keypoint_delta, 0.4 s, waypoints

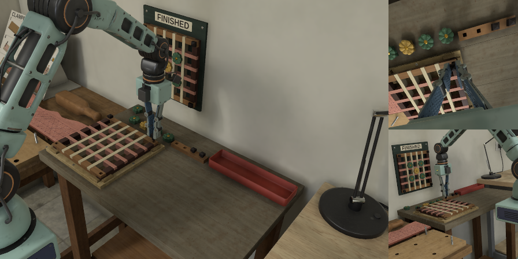R -95 653 983, 0 100 0, 78 0 -63, 14. Base. Camera 725, 3 55 84, 100 -5 0

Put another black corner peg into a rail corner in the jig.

R501509500504501496495501503 B500500500
